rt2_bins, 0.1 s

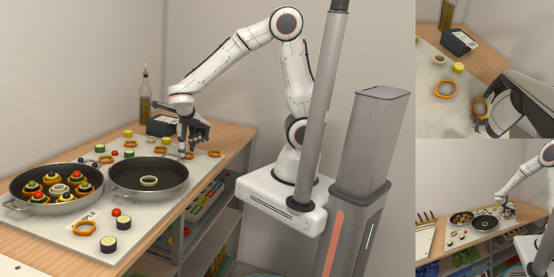R 467 154 41, 0 0 -100, 39 -92 0, 41, tips 22 23 177, 22 110 178, 9 62 106, -14 57 94, -30 56 85. Base. Camera -501 1053 599, 65 -68 -35, -70 -71 8

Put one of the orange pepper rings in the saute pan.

0 128 128 127 128 128 128 197 128 132 128 128 124 128 128 128 128 128 128 128 128 128 128 128 128 128
